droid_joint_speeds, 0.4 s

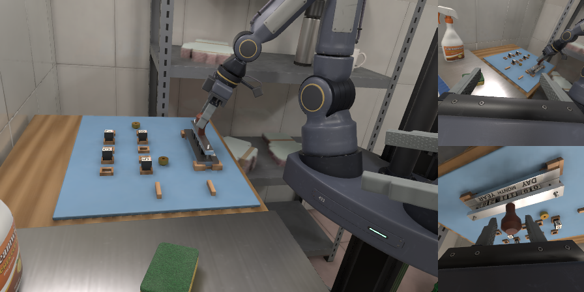R joints 93 -15 49 137 -6 15 1, 286 -417 105, 31 -26 -91, 65 76 0, 52. L joints 15 14 2 118 68 69 56, 419 97 262, 22 -96 -18, -96 -25 15, 110. Torso joints 514. Base. Camera 813 219 416, -62 -66 -42, -76 64 12

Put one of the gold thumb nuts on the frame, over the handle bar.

[-0.41, 0.00, -0.17, -0.34, -0.23, 0.61, -0.56, 0.53, 0.00, 0.00, 0.00, 0.00, 0.00, 0.00, 0.00, 0.00, 0.000, 0.000, 0.000, 0.000]
